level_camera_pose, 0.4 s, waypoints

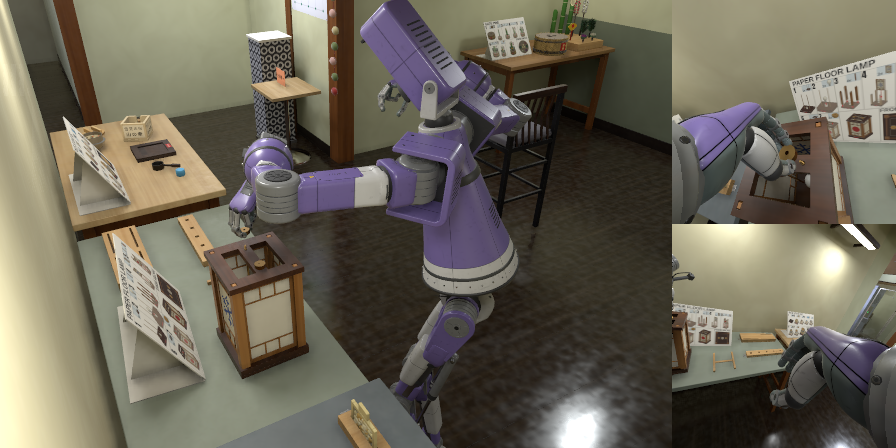R 174 605 1765, -31 91 -28, -94 -26 21, 38, tips 15 20 124, 23 73 126, 6 73 125, -10 40 66. L -248 737 1228, -3 100 3, 53 -1 85, 19, tips 16 -29 124, 24 -64 126, 6 -62 125, -10 -43 56. Base. Camera 1095, -1 51 86, 100 2 0
R544651691469591472406474521038t500500500i500500500m500500500r500500500 L438684557497600503553499585019t500500500i500500500m500500500r500500500 B500500500

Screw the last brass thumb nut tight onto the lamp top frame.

Rt499500500 L437689557495600503527499596004t502486496i499509497m501504498
